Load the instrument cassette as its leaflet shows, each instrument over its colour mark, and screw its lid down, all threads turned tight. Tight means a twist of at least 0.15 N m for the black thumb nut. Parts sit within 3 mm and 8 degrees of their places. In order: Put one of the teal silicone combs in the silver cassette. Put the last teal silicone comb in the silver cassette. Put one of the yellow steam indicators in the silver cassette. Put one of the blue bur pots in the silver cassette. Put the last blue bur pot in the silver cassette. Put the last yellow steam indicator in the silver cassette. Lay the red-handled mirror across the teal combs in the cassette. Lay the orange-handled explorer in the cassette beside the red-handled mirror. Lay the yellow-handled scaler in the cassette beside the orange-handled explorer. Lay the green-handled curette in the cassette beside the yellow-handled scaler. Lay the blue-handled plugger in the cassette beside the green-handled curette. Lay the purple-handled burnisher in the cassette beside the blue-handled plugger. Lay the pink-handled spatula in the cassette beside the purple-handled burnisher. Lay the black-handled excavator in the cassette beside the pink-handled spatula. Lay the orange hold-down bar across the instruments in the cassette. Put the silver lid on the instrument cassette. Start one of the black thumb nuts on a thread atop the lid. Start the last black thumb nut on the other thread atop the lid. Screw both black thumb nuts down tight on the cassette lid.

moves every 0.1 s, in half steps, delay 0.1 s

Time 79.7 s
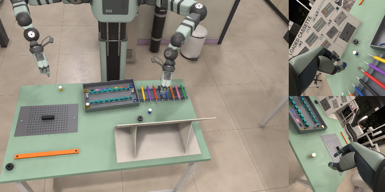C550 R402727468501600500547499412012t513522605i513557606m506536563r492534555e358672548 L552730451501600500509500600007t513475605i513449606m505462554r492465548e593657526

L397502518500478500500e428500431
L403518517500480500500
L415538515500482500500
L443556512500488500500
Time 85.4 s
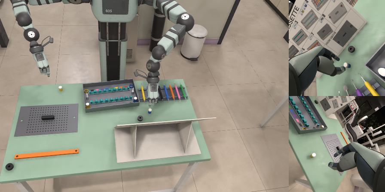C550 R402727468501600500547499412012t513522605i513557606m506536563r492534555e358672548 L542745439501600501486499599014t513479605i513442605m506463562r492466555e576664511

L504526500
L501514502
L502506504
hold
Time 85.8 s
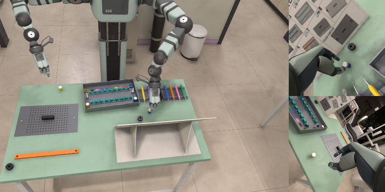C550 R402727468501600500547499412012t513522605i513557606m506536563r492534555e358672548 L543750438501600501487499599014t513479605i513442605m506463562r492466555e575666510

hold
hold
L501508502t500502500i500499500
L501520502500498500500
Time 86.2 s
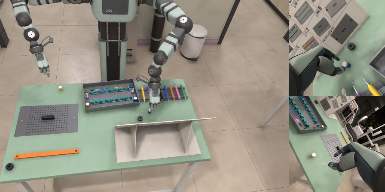C550 R402727468501600500547499412012t513522605i513557606m506536563r492534555e358672548 L543750438501600501487499599014t513479605i513442605m506463562r492466555e575667511

L502526504
L502524504i500499500
L501518502
L501510502498500501500
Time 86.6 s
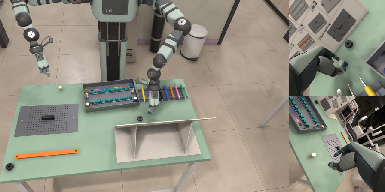C550 R402727468501600500547499412012t513522605i513557606m506536563r492534555e358672548 L543755438501600501486499599016t513481605i513441605m506463562r492466555e574669510

hold
hold
hold
Lt500496500i500504500
Lt500495500i500505500
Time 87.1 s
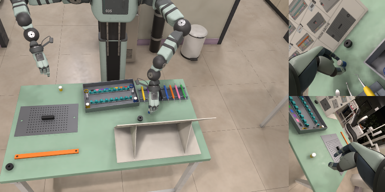C550 R402727468501600499547499412012t513522605i513557606m506536563r492534555e358672548 L543756438501600500486500599016t513481605i513441605m506463562r492466555e574670510

Lt500495500i500505500
Lt500495500i500505500
Lt500496500i500505500
Lt500496500i501506500
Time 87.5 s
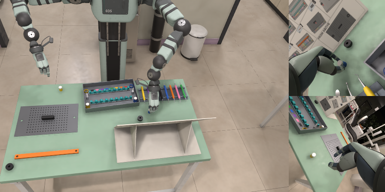C550 R402727468501600500547499412012t513522605i513557606m506536563r492534555e358672548 L543756438501600500486500599008t513475605i513446606m506463562r492466555e574670510

L501488502t500498499i500504499
L502468504t500493498i501507498m500501498r500500498
L500444509i501507497m500500497
L495424521500498500500t501490498i501508498r500500497e516464510
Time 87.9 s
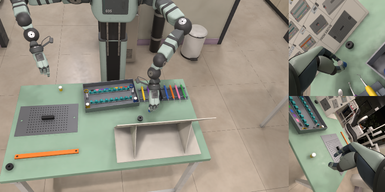C550 R402727467501600500547499412012t513522605i513557606m506536563r492534555e358672548 L543750438501600500486500599006t512475605i513449606m506463560r492466554e576666511

L486426543500496500500m500500497
L474444572500494500500t501491498m500500497r500500498
L465468593500490500500r500500498
L459488603500488500500
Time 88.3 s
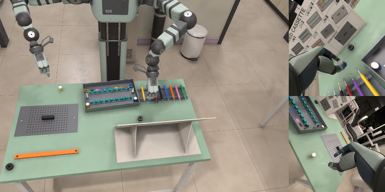C550 R402727468501600500547499412012t513522605i513557606m506536563r492534555e358672548 L539739449500600500482500598006t513474605i513448606m506463557r492466552e579661513

L454498605500486500500m500500498r500500498
L449500606502486499500e446482465
L447502598503484501500e414464452
L447502584503482501500m500500499r500499499e391456451
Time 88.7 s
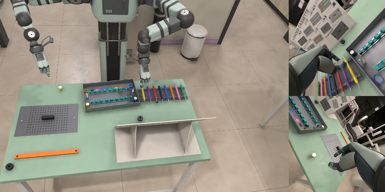C550 R402727468501600500547499412012t513522605i513557606m506536563r492534555e358672548 L528738470501600500472500596006t513474605i513448606m506463555r492466550e575657510

L448510565502480499500e373464456
L452528541501480497500e371480466
L464540521502484499500e397494479
L482542509500490500500e434506490
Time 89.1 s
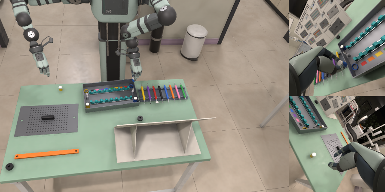C550 R402727468501600500547499412012t513522605i513557606m506536563r492534555e358672548 L516743482501600500458500591006t513474605i513448606m506463555r492465549e545650500

L498534505e461504495
L502520504e478500498
Le488496499
Le489490501
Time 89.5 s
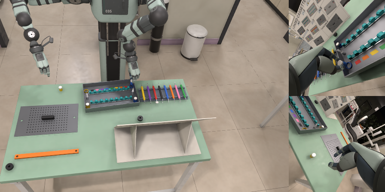C550 R402727468501600499547499412012t513522605i513557606m506536563r492534555e358672548 L516748482501600500456501590006t513474605i513448606m506463555r492465549e540650500

L501500502
hold
hold
hold
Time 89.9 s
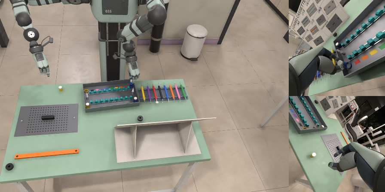C550 R402727468501600500547499412012t513522605i513557606m506536563r492534555e358672548 L516748482501600500457501590006t513474605i513448606m506463555r492465549e538649500

L502502504
L502506504e493502499
L499510503498500501500e484500499
L499510503496500502500e484502499
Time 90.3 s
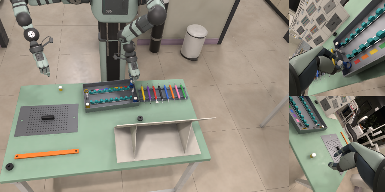C550 R402727468501600499547499412012t513522605i513557606m506536563r492534555e358672548 L516749482501600500456501590006t513474605i513448606m506463555r492465549e538650500

L501510502
L501510502
L502510504
L502510504e488506499
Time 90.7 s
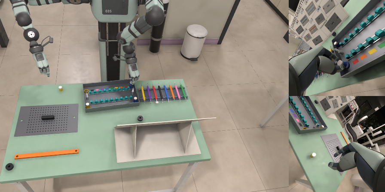C550 R402727468501600500547499412012t513522605i513557606m506536563r492534555e358672548 L515752482501600498456502590006t513474605i513448606m506463555r492465549e535651500

L502510504e487500500
L501510502
L501512502
hold
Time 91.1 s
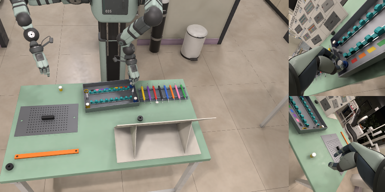C550 R402727468501600500547499412012t513522605i513557606m506536563r492534555e358672548 L515754482501600498456502590006t513474605i513448606m506463555r492465549e533652499

L502502504
L502500504
hold
hold
R513512504500496500500t500498500i500502500 Lt501496499i501505499
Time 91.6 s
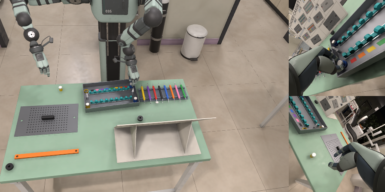C550 R402727468501600499547499412012t513522605i513557606m506536563r492534555e358672548 L515755482501600498457502590006t513474605i513448606m506463555r492465549e533652499

R528526506500490500500 Lt500501500i500501500
R543542505498484501500t500498500 Li500499500
R550554505498480501500 Lt500501500
R542562507498482501500 Lt500501500i500499500
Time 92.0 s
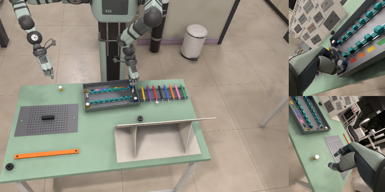C550 R407732468500600499553499415015t513520605i513559606m506536563r492534555e358667545 L515754482501600498457502590008t513475605i513447606m506463555r492465549e533652499

R532564506498488501500 L503498501i500499500
R521554505500494500500 Lt500505500i500495499
R509538504499496498500 L501494502m500499503r500501503
R502522504 L500480504t500503500i500497500r500501504
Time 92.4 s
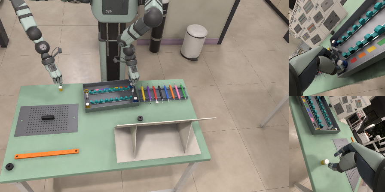C550 R414747468500600500561500421015t513520605i513559606m506536563r492534555e363654529 L516755482501600498457502590012t513477605i513444606m506463555r492465549e533652499

R500510504 L503462505m500500505r500501505
L516446505498504501500t500499500i500501500m499501504r500500504
L537438506500508500500m499500502
L565444509500516500500m500500502
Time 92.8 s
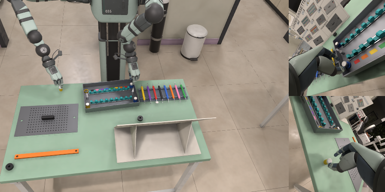C550 R414749468500600499561499421015t513520605i513559606m506536563r492534555e363655528 L517746482500600498458502591014t513479605i513442606m505463560r492466554e539642501

L589456515500522500500e629454536
L600468518500524500500e665470556
L602476519502526499500m500500501e678482585
L602478519501526497500e676492616
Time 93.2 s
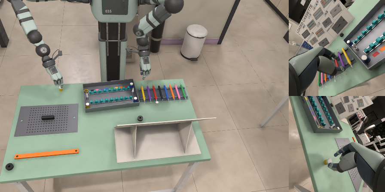C550 R414749468500600499561499421015t513520605i513559606m506536563r492534555e363654528 L533738485500600498471502596013t513478605i513442606m506463561r492466555e561636508

L601476517499526498500e664510647
R499498503 L600476515499526498500m500501501e649532673
L601476517502526499500e619556681
L601478517501526497500e583570671
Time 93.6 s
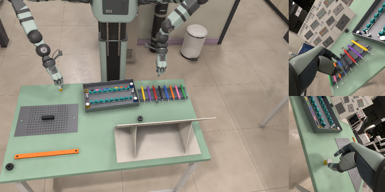C550 R414749468500600499561499421015t513520605i513559606m506536563r492534555e363654528 L557733488501600499492501600013t513478605i513442606m506463562r492466555e602640548

L600478515501526497500
L591482514501524497500
L576484512501522497500e510640596
L566486513501518497500e494610557
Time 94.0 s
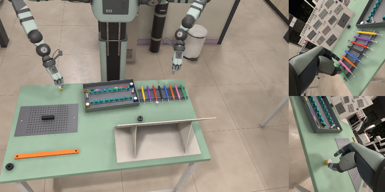C550 R415749469500600499561499421015t513520605i513559606m506536563r492534555e363654528 L576729491500600499511501599013t513478605i513442606m506464562r492466555e610665577

L558490515502514499500e492552531
L539490509502510499500e498512517
L517494507
hold
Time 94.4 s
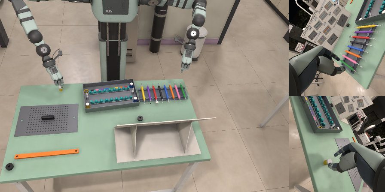C550 R415749468500600499561499421015t513520605i513559606m506536563r492534555e363654528 L586727493500600500520500598013t513478605i513442606m506464562r492466555e609673581

hold
hold
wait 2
L500498500
hold
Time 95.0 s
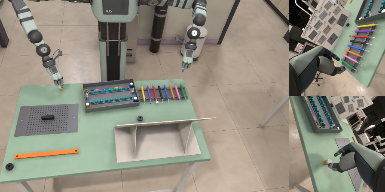C550 R414749468500600499561499421015t513520605i513559606m506536563r492534555e363654528 L587727493500600500520500598013t513478605i513442606m506464562r492466555e609672581

hold
hold
R497510499
R495520498501500502500
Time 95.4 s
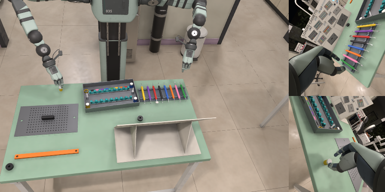C550 R414749468500600499561499421015t513520605i513559606m506536563r492534555e363654528 L587727493500600500520500598013t513478605i513442606m506464562r492466555e609672581

R496524500
R498524501
R498520501
R499512503
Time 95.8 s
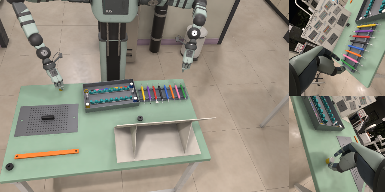C550 R414754468500600500561500421015t513520605i513559606m506536563r492534555e365655524 L587727493500600500520500598013t513478605i513442606m506464562r492466555e609672581

R499504503
hold
hold
hold
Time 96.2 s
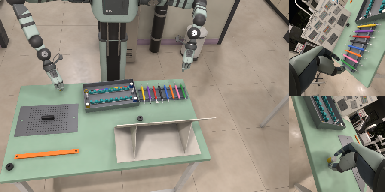C550 R414756468500600499561500421015t513520605i513559606m506536563r492534555e366656523 L587727493500600500520500598013t513478605i513442606m506464562r492466555e609672581

Rt500505500i500495500
Rt500506500i500494500
Rt500506500i500494500
Rt500505500i500493500
Rt500505500i500493500
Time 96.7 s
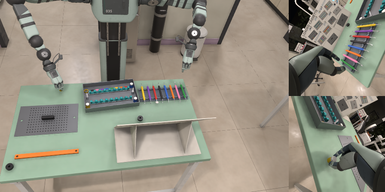C550 R414756468500600499561500421008t513525605i513554606m506536563r492534555e366656523 L587727493500600500520500598013t513478605i513442606m506464562r492466555e609672581

Rt500504499i500495499m500500499
Rt501508497i502492497m500500498r500500498
Rm500500497
R499488503t501512497i502490497r500500497
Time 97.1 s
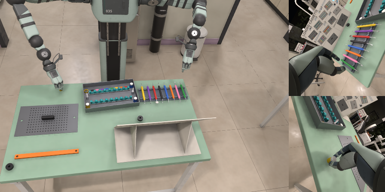C550 R414756468500600499561500421006t513525605i513552606m506536561r492534554e366656523 L587727493500600500520500598013t513478605i513442606m506464562r492466555e609672581

R501468502t501511498m500500497
R503444505500502500500e483492536
R504424507i501489497m500500497r500500498e476498553
R516426521500508500500e477506555
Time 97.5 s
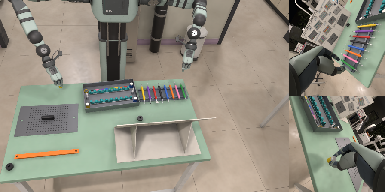C550 R414747468500600499560500420005t513526605i514552606m506537558r492534552e363654528 L587727493500600500520500598013t513478605i513442606m506464562r492466555e609672581

R533446541500520500500
R547468552500530500500m500500498r500501498
R560486550500534500500
R565496534503538501500
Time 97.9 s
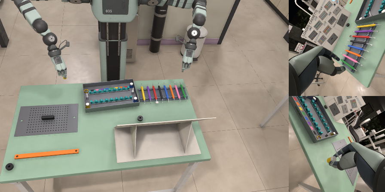C550 R422737476500600499547499412005t512526605i513552606m506537556r492534550e360657537 L586727493500600500520500598013t513478605i513442606m506464562r492466555e609672581

R572500512503538501500m500501499r500501499
R578500486500538500500e625430351
R579500466499536498500e654450363
R573506455499532498500
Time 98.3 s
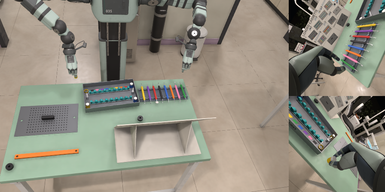C550 R437737477499600500521500402006t512526605i513552606m506537555r492536548e377642511 L587727493501600500520500598013t513478605i513442606m506464562r492466555e609672581

R563522456499528498500
R545534465499522498500
R521540480499512498500
R503534494
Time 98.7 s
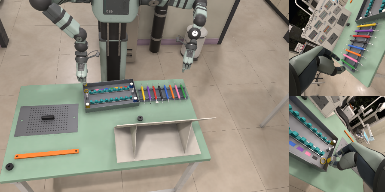C550 R450743468500600500503500400006t512526605i513552606m506538555r492536548e406639493 L587727493500600500520500598013t513478605i513442606m506464562r492466555e609672581

R497520499
R496508502
R499502503
hold
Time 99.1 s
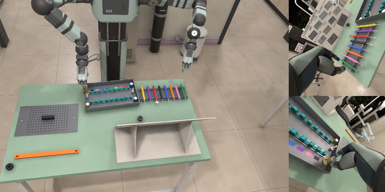C550 R450747467500600500503500400006t512526605i513552606m506538555r492536548e409643490 L587727493500600500520500598013t513478605i513442606m506464562r492466555e609672581

R498500501
L496498502
hold
hold
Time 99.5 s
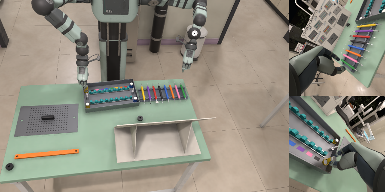C550 R450747467500600500503500400006t512526605i513552606m506538555r492536548e409644490 L587727493500600500520500598013t513478605i513442606m506464562r492466555e609672581

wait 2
R498502501
R496508502
R495510503
R494510501
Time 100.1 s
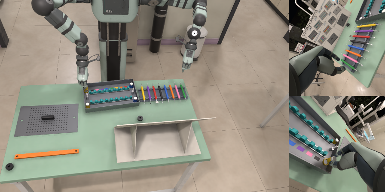C550 R450748467500600500503500400006t512526605i513552606m506538555r492536548e409644490 L587727493500600500520500598013t513478605i513442606m506464562r492466555e609672581

R496510500
R498510501
R499510503
R499512503
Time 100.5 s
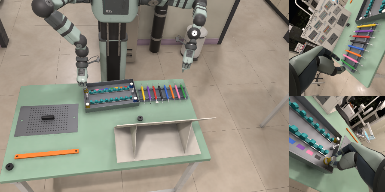C550 R449750467500600500503500400006t512526605i513552606m506538555r492536548e409646490 L587727493500600500520500598013t513478605i513442606m506464562r492466555e609672581

R498512501
R498510501
R498510501
R498508501
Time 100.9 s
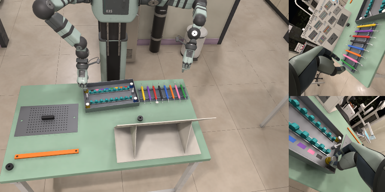C550 R449753467500600500503500400006t512526605i513552606m506538555r492536548e409649489 L587727493500600500520500598013t513478605i513442606m506464562r492466555e609672581

R497504504
hold
hold
hold
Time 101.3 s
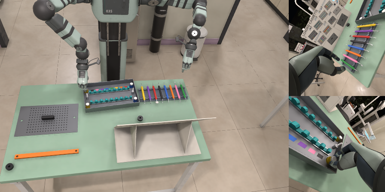C550 R449754467500600500503500400006t513526605i513552606m506538555r492536548e409649489 L587727493500600500520500598013t513478605i513442606m506464562r492466555e609672581

hold
hold
R496500502
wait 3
Rt501505499i501495499 L490502498499506498500t500498500i500502500
Rt499500500i500499500 L483504493500514500500t500493499i500506499m500500499r500500499
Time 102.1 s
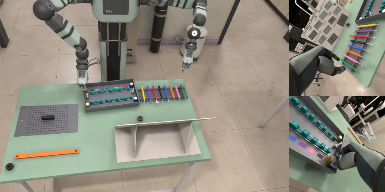C550 R449754467500600500503500400006t513526605i513552606m506538555r492536548e409649489 L587727493500600500520500598013t513478605i513442606m506464562r492466555e609672581

Rt500499500i500501500 L475508486500522500500t500498500i500502500m500499500r500500501
Rt500499500 L469510480500526500500i500501500
Rt500499500i500501500 L464512478500532500500r500500501
Rt500499500 L463514476500534500500
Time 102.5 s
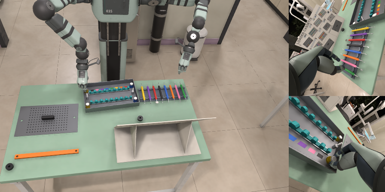C550 R449754467500600500503500400008t512525605i513554606m506538555r492536548e409649489 L581729489501600500537500593009t513475605i513445605m506463562r492466556e610663576

R498498501t500495499i499505499 L461514477500536500500
R498494501m500500502r500499503 L459514478501536502500
R499480503t500497499m500498504r500498505 L458514477501536502500
R497464504i500501500r500498505 L460514476500536500500
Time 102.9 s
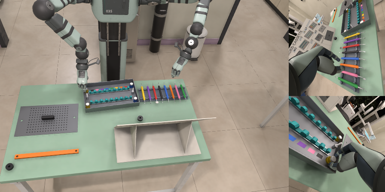C550 R449753467500600500503500400014t512521605i512558606m506537555r492535550e409649489 L574733484501600500560499580009t513476605i513445605m506463562r492466556e608649562

R488444502500498500500t500501500m500500502r500499504e472460519 L461514477500536500500
R474434502500494500500i500499500m500500502 L461514477500536500500
R445440504500486500500r500500502 L460514476498536501500
R419452504500478500500 L460512476498534501500
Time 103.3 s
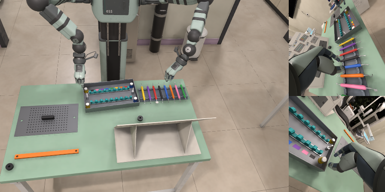C550 R443740467499600500508500400013t512521604i512558606m506536559r492533555e397639497 L566736477501600500581499559009t513476605i513445605m506463562r492466556e601645543

R403462503500474500500m499500502 L458514477500534500500
R401468504499472498500e361526627 L458514477500536500500
R405470504499472498500e385544630 L464518478500534500500
R411472503498474501500m500501502e410560626 L468520478500530500500
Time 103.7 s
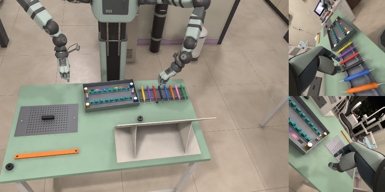C550 R425734468501600499524499403013t512521604i512558606m505536561r492533555e374640516 L558739472501600500592499538009t513476605i513445605m506463562r492466556e596645533

R428478504499478503500e438572602 L476522483500526500500
R445482504499484503500e458600580 L483520489500520500500
R459486503500488500500e476632567 L486520491498514501500
R463486503500488500500e496628545 L487522493498512501500
